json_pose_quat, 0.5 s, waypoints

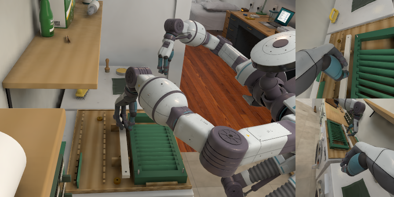R 551 -400 189, 0 0 -100, 58 82 0, 0, tips 22 51 153, 33 64 154, 9 63 154. L 778 0 104, -7 31 -95, -57 77 29, 16, tips 22 -39 153, 30 -76 154, 6 -77 155. Base. Camera 873 1059 825, -14 -87 -48, -99 12 7
{"right": {"position": [0.551, -0.400, 0.189], "rotation": [0.002, 0.302, 0.953, 0.000], "gripper": 0.000, "thumb": [0.022, 0.051, 0.153], "index": [0.033, 0.064, 0.154], "middle": [0.009, 0.063, 0.154]}, "left": {"position": [0.778, 0.000, 0.104], "rotation": [0.015, -0.302, 0.940, 0.158], "gripper": 0.016, "thumb": [0.022, -0.039, 0.153], "index": [0.030, -0.076, 0.154], "middle": [0.006, -0.077, 0.155]}, "base": [0.000, 0.000, 0.000]}

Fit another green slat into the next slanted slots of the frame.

{"right": {"position": [0.551, -0.401, 0.189], "thumb": [0.022, 0.052, 0.152], "index": [0.033, 0.063, 0.154], "middle": [0.009, 0.062, 0.154]}, "left": {"position": [0.890, 0.109, 0.101], "rotation": [0.026, -0.555, 0.830, 0.050], "gripper": 0.017, "thumb": [0.021, -0.040, 0.153], "middle": [0.006, -0.077, 0.154]}}
